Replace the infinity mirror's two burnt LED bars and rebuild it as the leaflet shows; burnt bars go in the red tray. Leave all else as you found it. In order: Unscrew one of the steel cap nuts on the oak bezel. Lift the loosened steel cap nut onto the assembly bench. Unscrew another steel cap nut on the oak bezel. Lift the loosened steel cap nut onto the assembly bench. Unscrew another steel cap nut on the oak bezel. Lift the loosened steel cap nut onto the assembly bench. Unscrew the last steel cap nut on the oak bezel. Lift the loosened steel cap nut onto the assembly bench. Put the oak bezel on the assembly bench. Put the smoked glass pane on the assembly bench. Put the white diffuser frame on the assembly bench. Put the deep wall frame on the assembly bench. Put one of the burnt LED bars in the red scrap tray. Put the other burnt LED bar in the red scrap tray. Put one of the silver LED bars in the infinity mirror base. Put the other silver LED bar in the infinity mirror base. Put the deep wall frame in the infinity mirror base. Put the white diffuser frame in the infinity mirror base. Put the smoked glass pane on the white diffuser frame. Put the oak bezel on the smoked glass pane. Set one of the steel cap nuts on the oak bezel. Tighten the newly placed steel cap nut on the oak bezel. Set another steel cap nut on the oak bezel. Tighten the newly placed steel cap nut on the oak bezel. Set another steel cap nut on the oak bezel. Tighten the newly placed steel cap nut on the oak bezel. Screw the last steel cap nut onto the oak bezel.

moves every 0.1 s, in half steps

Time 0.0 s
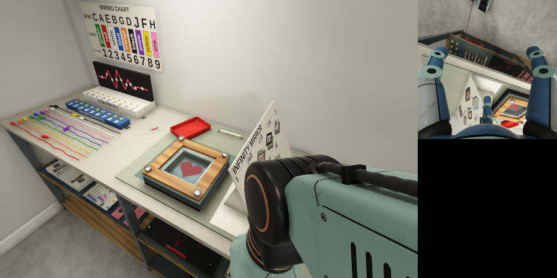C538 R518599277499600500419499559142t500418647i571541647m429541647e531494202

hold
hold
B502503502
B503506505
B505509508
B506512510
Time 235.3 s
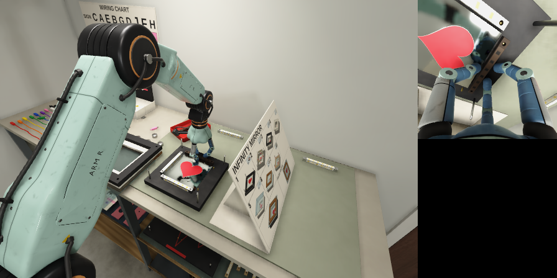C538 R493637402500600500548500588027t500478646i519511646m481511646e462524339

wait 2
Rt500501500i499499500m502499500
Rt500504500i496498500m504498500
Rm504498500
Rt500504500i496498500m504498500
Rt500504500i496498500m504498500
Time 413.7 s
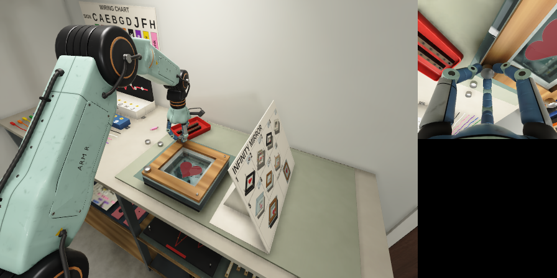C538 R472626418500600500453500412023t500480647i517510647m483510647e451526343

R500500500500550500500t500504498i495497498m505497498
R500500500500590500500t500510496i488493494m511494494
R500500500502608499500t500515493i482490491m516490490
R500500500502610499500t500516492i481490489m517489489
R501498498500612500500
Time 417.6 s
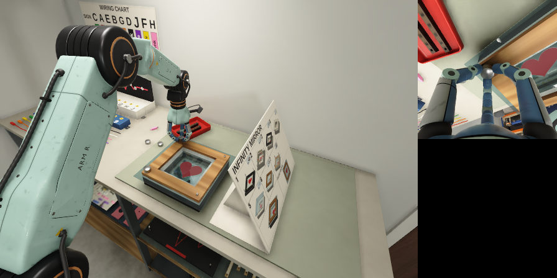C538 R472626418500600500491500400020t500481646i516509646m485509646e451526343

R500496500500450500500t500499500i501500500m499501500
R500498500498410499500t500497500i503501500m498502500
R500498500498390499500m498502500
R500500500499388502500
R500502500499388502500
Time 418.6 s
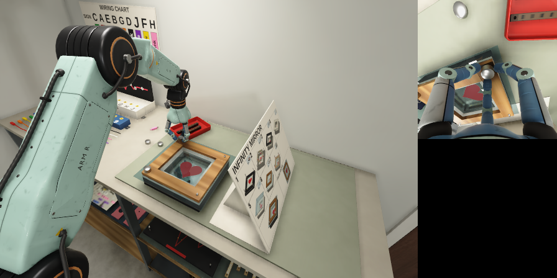C538 R472626418500600500597500526029t500477646i520511646m480512647e451526344

R500500500500388500500
R500500500498388501500
R500500500498388501500
R500500500499388502500
R500500500500388500500
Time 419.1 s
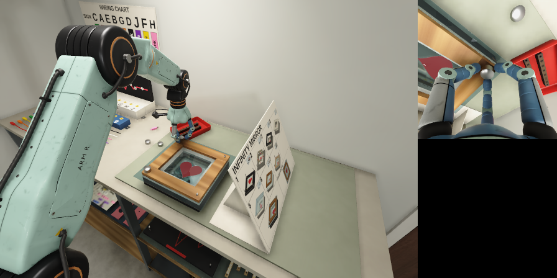C538 R472626418500600500525500597030t500477646i520512646m480512647e451526343

R500500500500386500500
R500500500498388501500
R500500500498390501500
R500500500500388500500
R500500500500388500500
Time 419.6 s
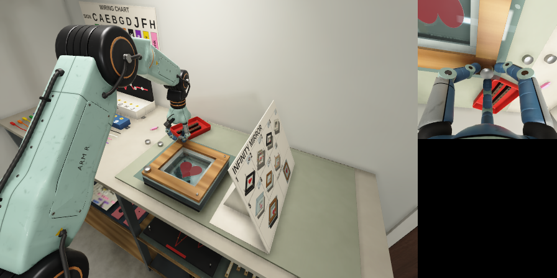C538 R472626418500600500428500570030t500477646i520512646m480512647e451526343

R500500500500388500500
R500500500498386499500
R500500500498388499500
R500500500499388502500
R500500500499390502500
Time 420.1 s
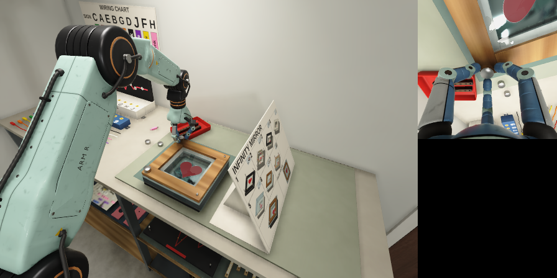C538 R472626418500600500404500472030t500477646i520512646m480512647e451526343

R500500500500390500500
R500500500500388500500
R500500500498394499500
R500500500498434499500
R500500500500478500500
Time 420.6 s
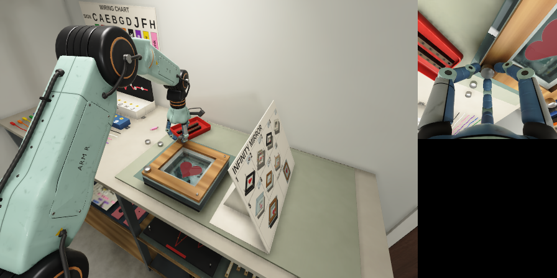C538 R472626418500600500455500411030t500477646i520512646m480512647e451526344

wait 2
R500500500500500500500
hold
Rt500504500i496498500m505497500
R500500500500502500500
R500500500500504500500t500504500
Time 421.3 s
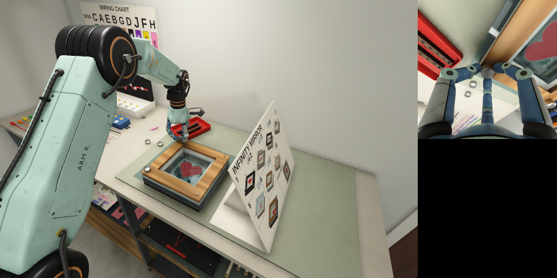C538 R472626418500600500455500411024t500480646i518510646m483510647e451526343

R500500500500504500500t500499500i499499500m501499499
R500500500500528500500t500505498i494496497m508495496
R500500500500572500500t500511495i486492493m515491492
R500500500502602501500t500516493i481490490m519488489
R500500500502610499500i482491490
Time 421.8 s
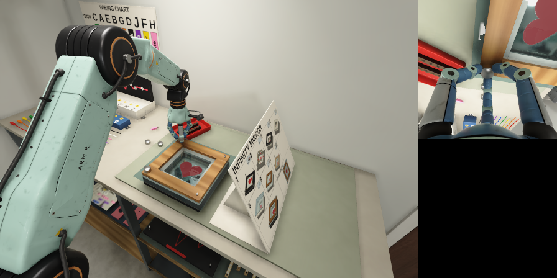C538 R472626418500600500419500441020t500481646i517509646m486509646e451526343

R500498500501612498500t500514493
R500500500500612500500
R501500498500612500500
R499498498500612500500
R498500499500612500500
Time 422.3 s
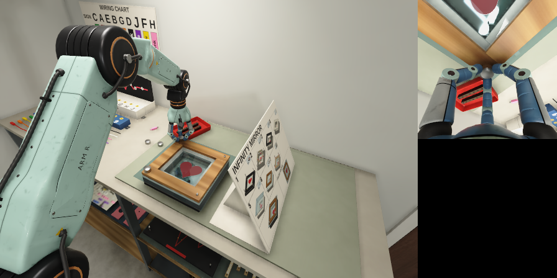C538 R472626418500600500409500541020t500481646i516509646m485508646e451526344

R499500498500612500500
R499498498501612498500
R498500499501612498500
R498500499502612501500
R498498499502612501500
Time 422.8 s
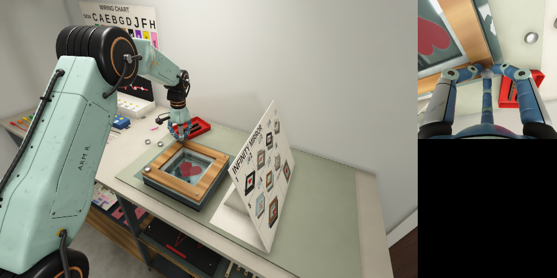C538 R472626418500600500491500600020t500481646i516509646m485508646e451526344

R498500499500612500500
R496500499500610500500
R496498499502612501500
R498500499502614499500
R498500501501612498500
